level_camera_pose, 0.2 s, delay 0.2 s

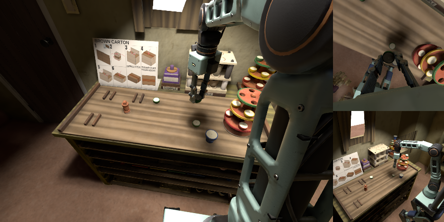R 130 383 473, 0 100 0, 84 0 54, 38. Base. Head 8 45. Camera 605, 0 71 71, 100 0 0
R532596368500600500584500554038 B500500500 E500500

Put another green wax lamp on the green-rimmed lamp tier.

R556589371501600500585499553028
